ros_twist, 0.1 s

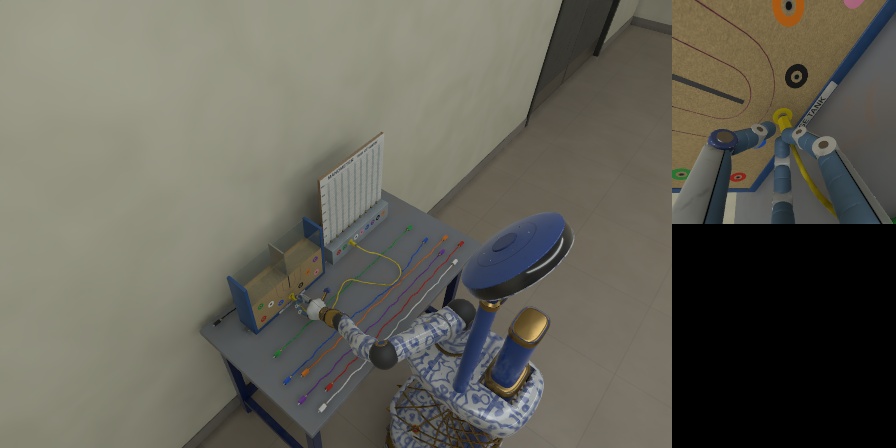R 662 244 62, 95 2 -30, -30 -1 -95, 6, tips 0 -20 147, 3 3 147, -9 2 148. Base. Camera -269 986 1768, 47 -50 -72, -75 -66 -3

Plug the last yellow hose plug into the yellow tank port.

twist: {linear: {x: 0.000, y: 0.000, z: 0.000}, angular: {x: 0.00, y: 0.00, z: 0.00}}
gripper: {position: 0.000}
thumb: {thumb_x: 0.000, thumb_y: 0.000, thumb_z: 0.000}
index: {index_x: 0.000, index_y: 0.000, index_z: 0.000}
middle: {middle_x: 0.000, middle_y: 0.000, middle_z: 0.000}
cmd_vel: {linear: {x: 0.000, y: 0.000}, angular: {z: 0.00}}
